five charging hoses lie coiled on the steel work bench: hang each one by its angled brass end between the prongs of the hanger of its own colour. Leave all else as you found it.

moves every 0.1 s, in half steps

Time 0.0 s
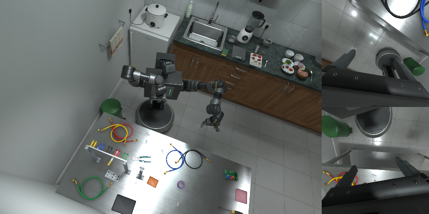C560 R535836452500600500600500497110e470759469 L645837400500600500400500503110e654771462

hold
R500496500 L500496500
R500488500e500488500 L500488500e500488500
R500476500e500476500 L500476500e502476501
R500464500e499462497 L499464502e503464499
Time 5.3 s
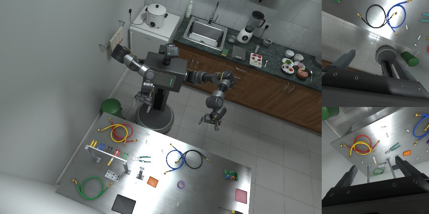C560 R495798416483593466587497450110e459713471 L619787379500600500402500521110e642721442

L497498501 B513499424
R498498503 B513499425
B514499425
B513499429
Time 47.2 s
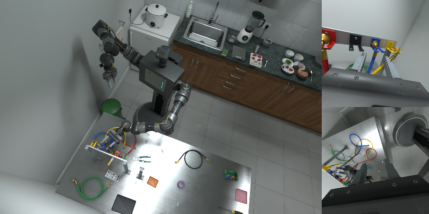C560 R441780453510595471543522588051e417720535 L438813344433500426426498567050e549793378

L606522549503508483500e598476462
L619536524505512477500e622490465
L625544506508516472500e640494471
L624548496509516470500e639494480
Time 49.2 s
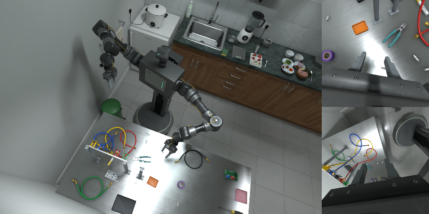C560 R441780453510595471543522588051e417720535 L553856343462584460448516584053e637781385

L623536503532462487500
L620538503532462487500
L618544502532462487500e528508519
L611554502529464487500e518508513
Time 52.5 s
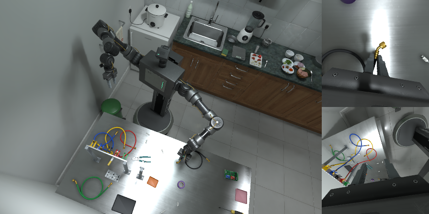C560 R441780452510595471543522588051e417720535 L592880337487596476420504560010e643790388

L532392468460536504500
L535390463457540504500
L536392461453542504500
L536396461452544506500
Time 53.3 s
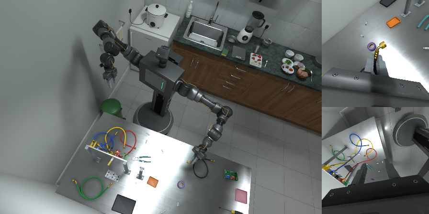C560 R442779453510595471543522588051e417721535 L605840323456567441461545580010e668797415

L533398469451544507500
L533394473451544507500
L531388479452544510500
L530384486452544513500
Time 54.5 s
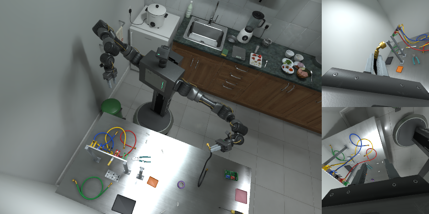C560 R442780452510595471543522588051e417720535 L614767332407498464476578557010e669796417

L472360572506512539500
L468358560499508539500e496532500
L458358538487504537500
L451358515474498531500
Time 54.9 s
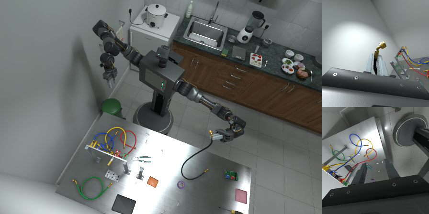C560 R442780453510595471543522588051e417720535 L608740342408475469461572557010e669800417

L447358498461496521500
L450358490452494513500
L455360486447494505500
L457362486446494500500
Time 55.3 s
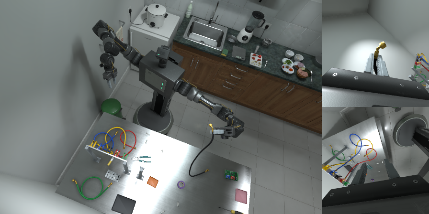C560 R442780452510595471543522588051e417720535 L599714340411460477454583531010e665789409

L459364487447496495500
L453368488447496495500
L432382496449500499500e433402456
L407404506455504505500
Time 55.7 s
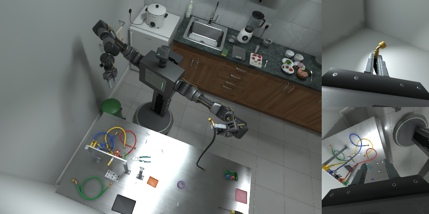C560 R442780452510595471543522588051e417720535 L588690339411456491456590501010e653769400

L380448520469512512500
L365496530486518519500
L365536537501522522500
L372560541510524522500
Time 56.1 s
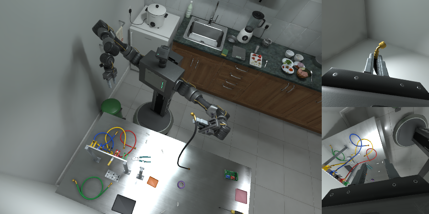C560 R441780452510595471543522588051e417720535 L563689345416446504446584499010e643768392

L382572543517524522500e481544474
L386578545520524521500e473534472
L388584544521524520500
R499500502 L389588543522524521500
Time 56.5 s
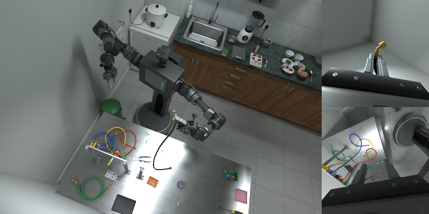C560 R442780453510595471543522588051e417720535 L542704353425434509436575518010e639776386

L392592539524524522500
L395594537525522520500
L396596535526520518500e416544453
L395596534528518519500e404548458
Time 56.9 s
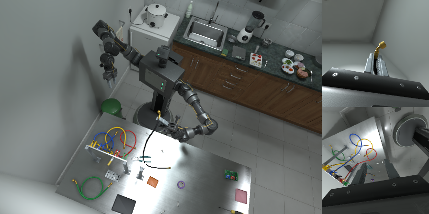C560 R442780452510595471543522588051e417720535 L521722360436424506431561540010e626784378

L395596530531514519500e391558456
L395600525532512517500e384572464
L396600521534510516500e373580474
L398604517536506515500e368586485
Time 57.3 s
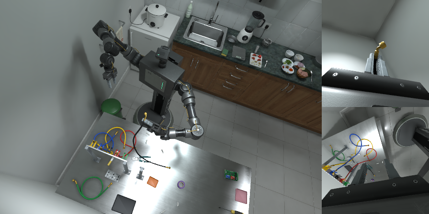C560 R441780452510595471543522588051e417721535 L502741364445417493429542557010e604797371

L398606513538502511500e367590498
L400610509541498506500e373594512
L403608501546494502500e384608528
L407612495549490497500e393622545
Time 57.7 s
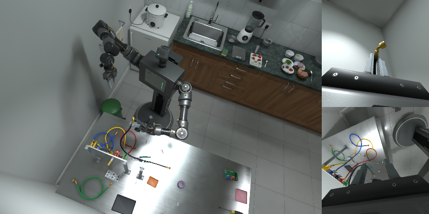C560 R441780453510595471543522588051e417720535 L483763365448420469427522565010e580815373

L416614484551486494500e404620556
L425612477554482489500e411608565
L433610471554476484500e413592569
L438608467555472480500e412582578
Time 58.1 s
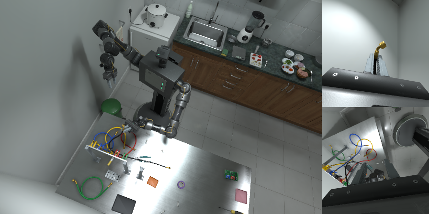C560 R442780453510595471543522588051e417720535 L468784361449441438420506559010e562836385

L443606463553472479500e408570585
L442606460554472477500e403560593
L444602457551472477500e403536586
L449592457546476482500e411508569
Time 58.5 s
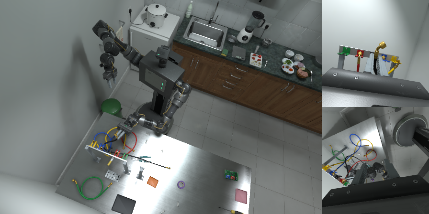C560 R441780453510595471543522588051e417720535 L457804353457473414411500545010e544848402

L460568459534482486500e433488541
L472544462524488491500
L486518473513494494500
L495504485
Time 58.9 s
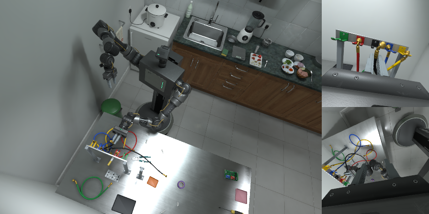C560 R441780453510595471543522588051e417720535 L452812347462489408408499538010e535846408

hold
hold
hold
hold
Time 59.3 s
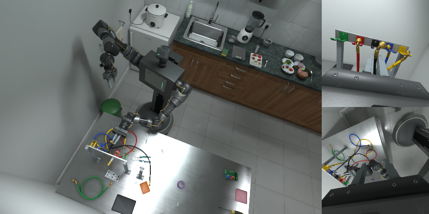C560 R441780453510595471543522588051e417720535 L452812347462489408408499538010e534845407

hold
hold
hold
hold
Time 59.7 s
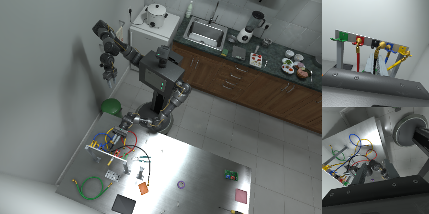C560 R442780453510595471543522588051e417720535 L452812347462489408408499538010e534845407

L494498482
L488498462497500501500
L485498451
L485498456
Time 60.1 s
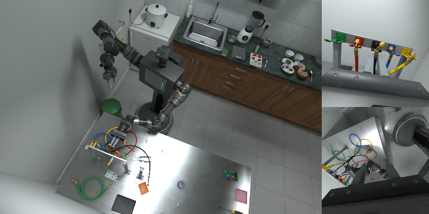C560 R441780453510595471543522588051e417720535 L450812340462488408408500538010e534844406

L486496461
L488498467
L490502470
L491506473
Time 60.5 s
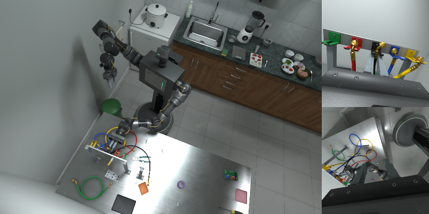C560 R441780453510595471543522588051e417720535 L447812334462488408408500538010e533841405

L494512482
L497516493
L500512500
hold
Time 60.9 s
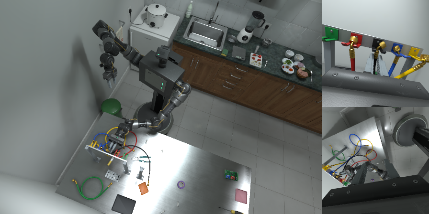C560 R441780453510595471543522588051e417720535 L447815332462488408408500538010e532841405

L502500501
hold
hold
L500500500500500500540
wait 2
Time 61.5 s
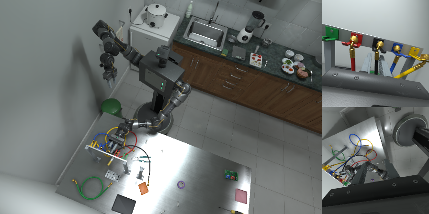C560 R441780453510595471543522588051e417720535 L447815332462488408408500538028e533841405

L500498500
hold
hold
L503496511
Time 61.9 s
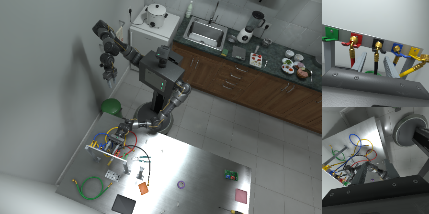C560 R441780453510595471543522588051e417720535 L447815332462488408408500538050e533841405

L508490529e506504499
L524488552498502499500e521518496
L547490573496504495500e542534493
L570492569491512488500e578544475
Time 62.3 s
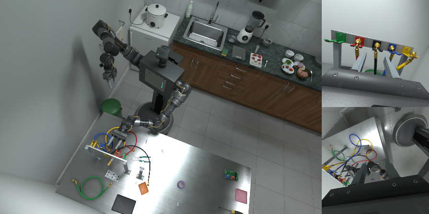C560 R441780453510595471543522588051e417720535 L452813343460487409409502540050e536844405

L594488546486520480500e626536448
L610484516481528474500e668520425
L616480498478530470500e697494416
L615478493475532468500e714466418
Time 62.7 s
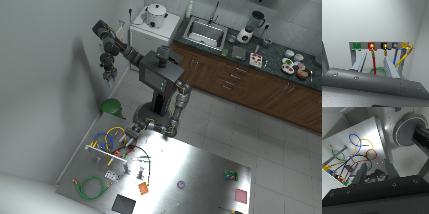C560 R442780452510595471543522588051e417720535 L472809346442485420419523554050e564849393

L611476491475534468500e723434428
L610480490477534469500e725406443
L611480488478534468500
L612480486478534468500
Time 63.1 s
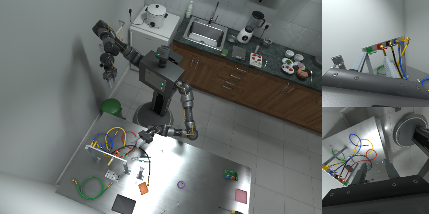C560 R442780453510595471543522588051e417720535 L493805344424487436439547564050e605833381

L613482485478534468500
L614486483479534466500
L617486485480534467500
L622488488485532467500
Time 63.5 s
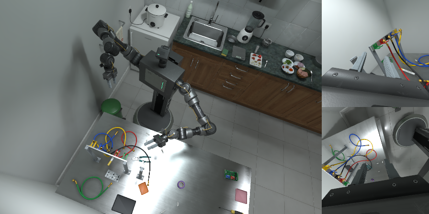C560 R442780453510595471543522588051e417720535 L514802342411497455465566566050e635812385

L629492492489530468500
L633496497495524469500
L636502504503518472500
L639508510510510473500
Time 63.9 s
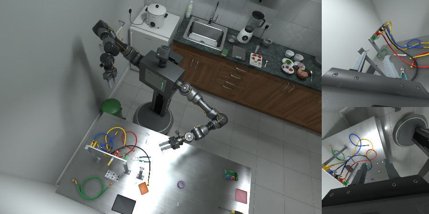C560 R442780452510595471543522588051e417720535 L539802341406514468488572568050e655797398

L638512516513504475500
L638516524517498475500
L635520529522492479500e558444592
L633524532526486481500e551442597
